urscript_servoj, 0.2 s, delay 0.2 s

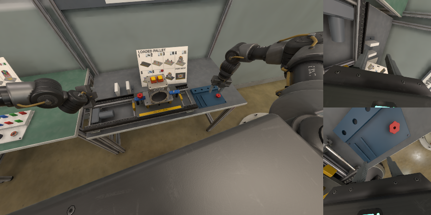R joints 94 61 -124 78 -62 10 -43, 475 -563 142, -4 3 -100, -48 -88 0, 55. L joints 97 35 -121 113 -38 -50 57, 630 209 252, 76 -8 -64, 64 -7 77, 50. Torso joints 836. Base. Camera 115 -24 738, 51 -18 -84, -34 -94 0
servoj([1.6335, 1.0652, -2.1600, 1.3675, -1.0795, 0.1700, -0.7496]) # right
rq_move(128) # right
servoj([1.6954, 0.6050, -2.1184, 1.9704, -0.6559, -0.8747, 0.9897]) # left
rq_move(139) # left
set_torso([0.836])
set_base([0.000, 0.000, 0.0000])

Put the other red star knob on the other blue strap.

servoj([1.4408, 0.9713, -2.1885, 0.9061, -0.9405, 0.3695, -0.9038]) # right
servoj([1.6945, 0.6051, -2.1188, 1.9689, -0.6543, -0.8743, 0.9883]) # left
set_base([0.000, 0.000, 0.0003])
